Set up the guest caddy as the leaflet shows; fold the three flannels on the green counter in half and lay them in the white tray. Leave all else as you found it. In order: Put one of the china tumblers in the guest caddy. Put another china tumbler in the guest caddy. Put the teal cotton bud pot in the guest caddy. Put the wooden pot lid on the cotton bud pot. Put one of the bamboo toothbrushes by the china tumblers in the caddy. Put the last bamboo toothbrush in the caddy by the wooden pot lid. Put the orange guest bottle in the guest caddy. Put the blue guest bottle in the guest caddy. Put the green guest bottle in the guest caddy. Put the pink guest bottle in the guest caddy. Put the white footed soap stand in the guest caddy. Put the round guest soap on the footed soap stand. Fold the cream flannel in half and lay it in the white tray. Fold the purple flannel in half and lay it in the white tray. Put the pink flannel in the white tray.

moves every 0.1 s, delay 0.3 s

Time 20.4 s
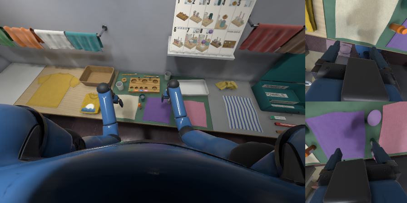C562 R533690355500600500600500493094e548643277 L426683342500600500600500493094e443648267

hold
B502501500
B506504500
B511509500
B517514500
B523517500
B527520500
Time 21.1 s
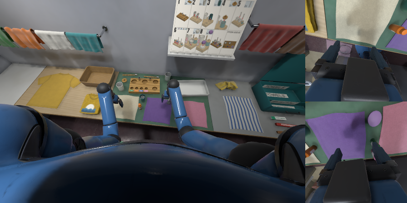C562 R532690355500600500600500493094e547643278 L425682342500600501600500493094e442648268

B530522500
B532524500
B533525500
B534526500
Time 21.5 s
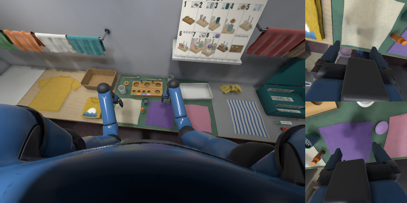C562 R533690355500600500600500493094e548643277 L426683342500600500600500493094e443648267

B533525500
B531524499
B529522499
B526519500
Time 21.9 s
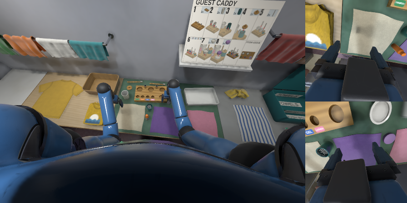C562 R533690355500600500600500493094e548643277 L426683342500600500600500493094e443648267

B521516500
B516512500
B511508500
hold
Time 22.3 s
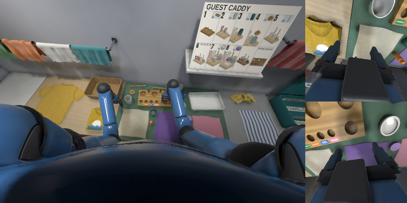C562 R533691354500600500600500493094e548643276 L426683341500600500600500493094e443648266

hold
hold
hold
hold
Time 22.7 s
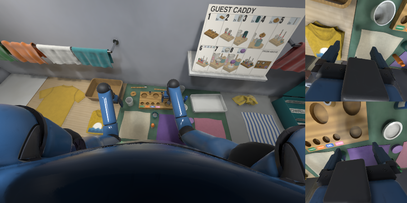C562 R533691355500600500600500493094e548643276 L426683342500600500600500493094e443648267

hold
R501501503 L501502503500501500500
R505500505502500500500 L504502505500503500500
R509500508503500500500 L508504508500505500500
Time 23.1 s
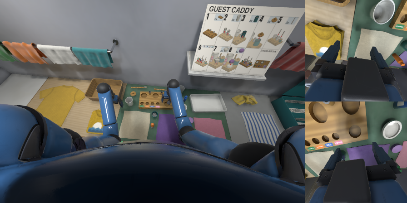C562 R533690355500600500600500493094e547643277 L426683342500600500600500493094e443648268

R512501512504500500500 L511506511500506500500
R516502518506500499500 L514508516500508500500
R520503522507500499500 L517511521500511500500
R523503526508500499500 L519513525500512500500
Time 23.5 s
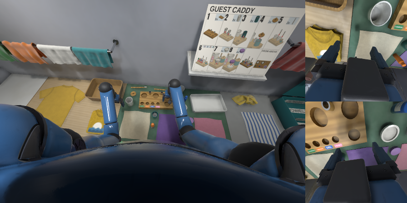C562 R536691359500600504600500493094e549643278 L429685346500600500599500486094e443648270

R527503530509500499500 L521514526500513500500
R529503532510500499500 L520513524500513500500
R530503532511500499500 L518511521500512500500
R529502532511500499500 L515509517501510500500
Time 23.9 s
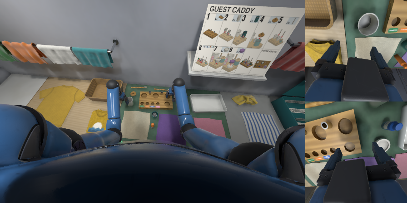C562 R547692370501599516600500493094e551642281 L437691356500600500595500468094e444646277

R528502530510500499500 L511507514501507499500
R525502527509500500500 L508504510500505499500
R521502523508500500500 L505502505500503500500
R516501519507500499500 L502501502
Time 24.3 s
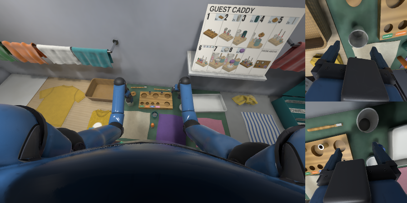C562 R558694383502596529600500493094e554640285 L443695363500600500589500455094e445644283

R513500514505500499500
R509500509504500500500
R506500506
R502500503
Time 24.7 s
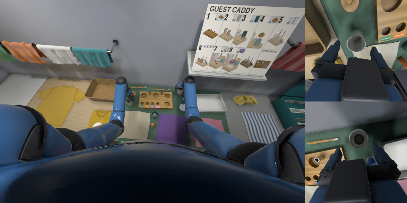C562 R567695392503592539600500493094e558637289 L445696365500600499587500452094e446643286

hold
hold
hold
hold
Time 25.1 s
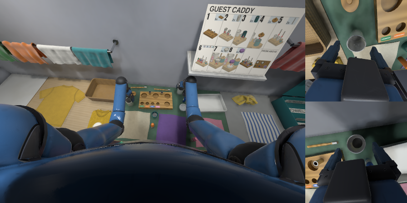C562 R569695395503591542600500493094e559636291 L445696365500600500588500452094e446643286

hold
R500500499
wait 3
R500501501 L500502499
R501505502 L500505499
R501509504 L500509500
R501513507 L500513500
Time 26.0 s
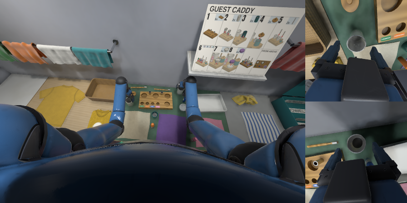C562 R569695395503591542600500493094e559636291 L445696365500600500588500452094e446643286

R501516509501500499500 L501517500
R501519509 L501519499
R501518508 L500518499
R501514507 L500515500501500500500
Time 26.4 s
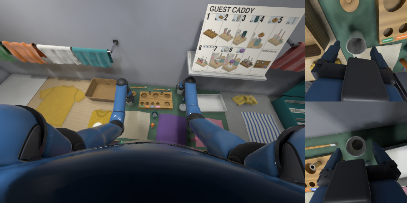C562 R570701398503591542600500493094e559634295 L445702365500600500588500452094e446643286

R501509505 L500510500
R500506503 L500506499
hold
hold
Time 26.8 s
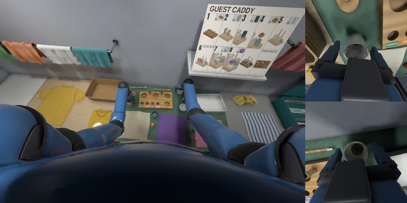C562 R570708401503591542600499493094e560631299 L445709365500600500588500452094e446643285

hold
hold
R500500500500500500495 L501500500500500500495
hold
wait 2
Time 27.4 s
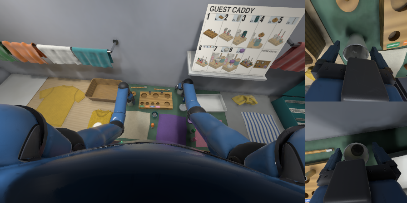C562 R570709401503591542600499493094e560629301 L445710365500600500588500452094e446643285

R500499500500500500495 L499499500500500500495
hold
R500499500500500500495 L500500499500500500495
hold
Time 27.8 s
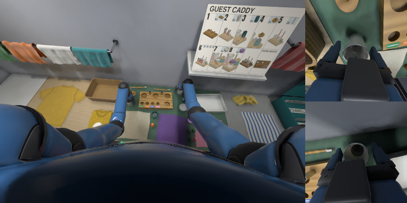C562 R570709401503591542600499493084e560629301 L446710365500600500588500452084e446643285

R500500499500500500495 L500500500500500500495
hold
R500500500500500500495 L500499500500500500495
hold
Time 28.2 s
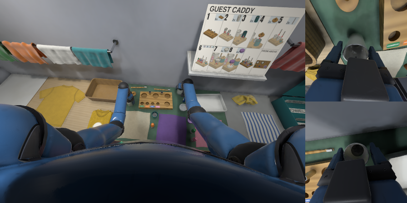C562 R570708401503591542600499493074e560629301 L446710365500600500588500452074e446643285

R500499500500500500495 L500500500500500500495
hold
R501500500500500500495 L500500499500500500495
hold
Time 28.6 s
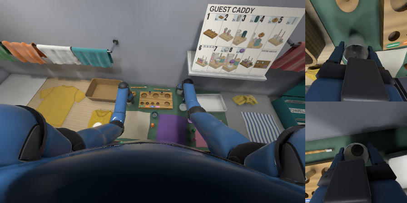C562 R570709401503591542600499493069e560629301 L446710365500600500588500452069e446643285

hold
hold
hold
L501497500
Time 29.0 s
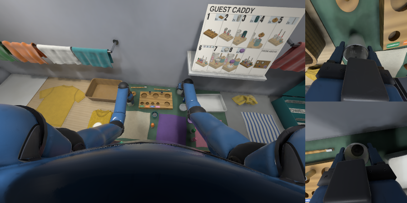C562 R570709401503591542600500493066e560629302 L446710365500600500588500452066e446643285

L501493500
L501486502
L502481502
L505478503
L508478504
L512483507
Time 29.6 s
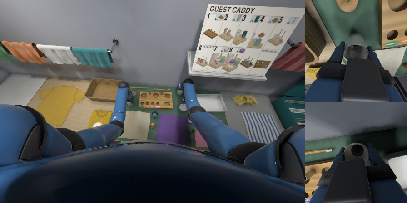C562 R570709401503591542600500493066e560629302 L446707365500600500588500452066e446643285

L516489510
L522495514
L528498517
L531499518
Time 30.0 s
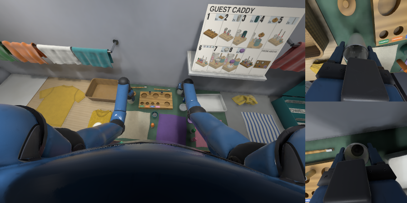C562 R570709401503591542600500493066e560629302 L449698367500600500588500452066e447642287

L532499519
L531499519
L529499517
L525499515
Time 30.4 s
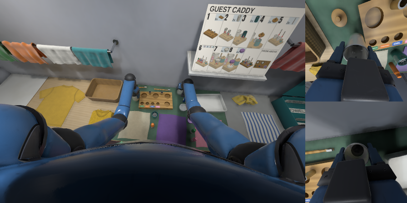C562 R570709401503591542600500493066e560629301 L463697375500600500588500452066e453637298

L521499512
L515501508
L509503505
L504504503
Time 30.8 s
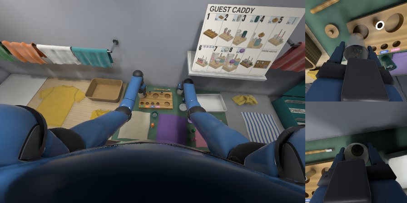C562 R570709401503591542600500493066e560629301 L475697383500600500588500452066e458631306

L501505501
L500503500
hold
hold
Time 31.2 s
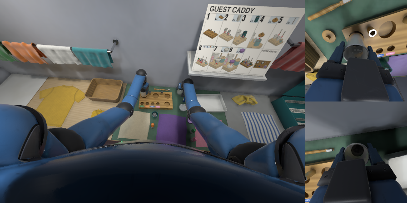C562 R570709401503591542600500493066e560629302 L478698385500600500588500452066e460629308

L500501500
L500504500
L500505500
L500506500
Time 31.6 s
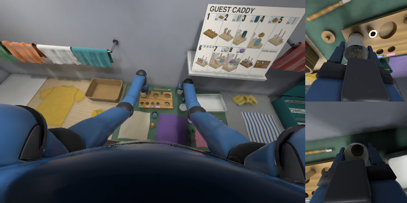C562 R570709401503591542600500493066e560629302 L478700385500600500588500452066e460629308

L500507500
L500506500
L500506500
L500507500
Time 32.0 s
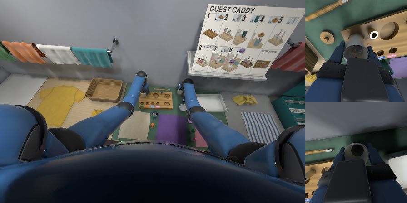C562 R570709401503591542600500493066e560629301 L478703385500600500588500452066e460628309

L500506499
L500504500
L500502500
hold
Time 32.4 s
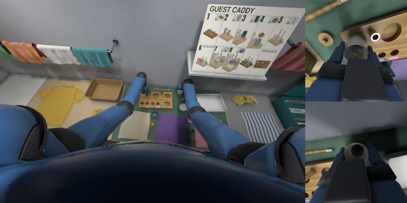C562 R570709401503591542600500493066e560629302 L478706385500600500588500452066e460628310

hold
L500502500500500500516
hold
hold
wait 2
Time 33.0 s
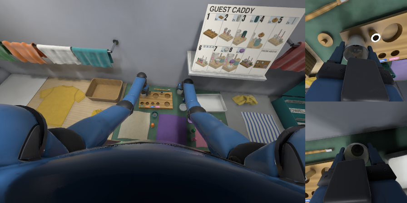C562 R570709402503591542600500493066e560629302 L478706386500600500588500452066e460627310

hold
L500498499
L500495499
L500491500
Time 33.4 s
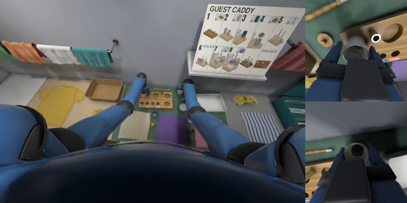C562 R570709401503591542600499493066e560629301 L478707385500600500588500452082e460627310

L500487500
L499483500
L498481500500499500500
L495483501500498500495
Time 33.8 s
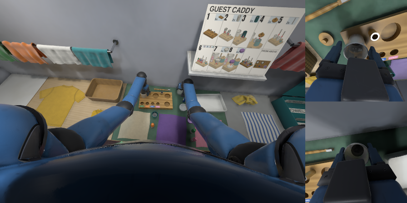C562 R570709401503591542600500493066e560629302 L478703385500600500588500452082e460628309

L490488502500496500500
L484493503500493500500
L478497504500490500500
L473501505500488500495
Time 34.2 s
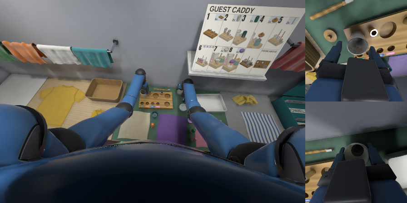C562 R570709401503591542600500493066e560629302 L476696386500600501589500455082e458630308

L470502506500487500500
L469501507500487500495
L471501506500487500500
L475501505500489500495
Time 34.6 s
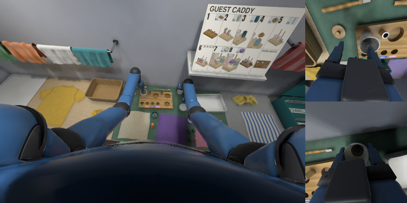C562 R570709401503591542600499493066e560629302 L464695388500600500596500471072e454629309

L479501504500491500500
R500500500500500500504 L485500503500493500495
L490500502500496500500
L495500501500498501495
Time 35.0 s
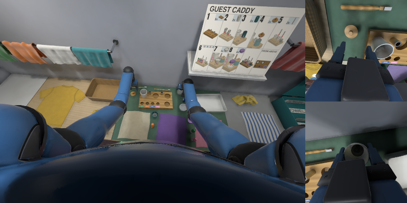C562 R570709401504591542600499493066e560629302 L454696390501600500599499487062e450628310

hold
L500500500500500500495
hold
hold
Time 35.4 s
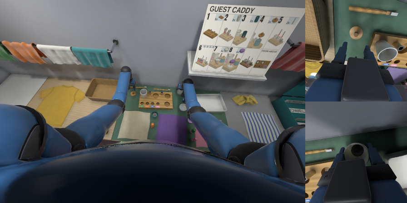C562 R570709401504591542600499493066e560629302 L450696391500600500600500492052e448627312

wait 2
R499496499
R499492498500499500500 L500499500500500500497
R498486498501498500500
R497481496501497500500
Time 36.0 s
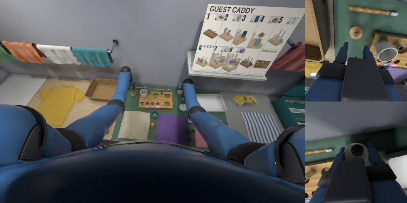C562 R570709401504591542600499493066e560629301 L450696391500600500600500492047e448627312

R496475494500496500500
R494474493500496500500
R489478490500494500500
R483484487500493500500
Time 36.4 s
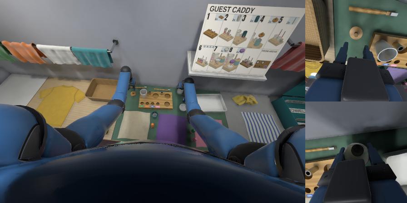C562 R569703400502590543600499496066e559632297 L450696391500600500600500492047e448627311

R477491485500491500500
R472496482500489500500
R466497477500487500500
R462497475500485500500
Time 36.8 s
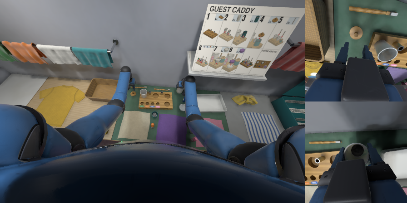C562 R563693395498590543600499506066e557638289 L450696391500600500600500492044e448627312

R460498475500484500500
R459498476499484501500
R459499480499485501500
R459500486500485500500
